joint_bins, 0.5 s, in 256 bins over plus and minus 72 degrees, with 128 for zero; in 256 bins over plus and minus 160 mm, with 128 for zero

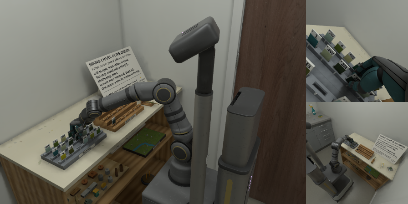R joints 3 14 27 100 -41 32 50, 550 151 854, 12 0 -99, 99 0 12, 9, tips 13 28 104, 18 51 105, 4 49 105. Torso joints 348. Base. Camera -280 794 1535, 47 -75 -46, -86 -51 -3

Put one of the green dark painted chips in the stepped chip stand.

128 128 128 128 128 128 128 1 128 132 128 128 122 128 128 123 128 128 128 128 128
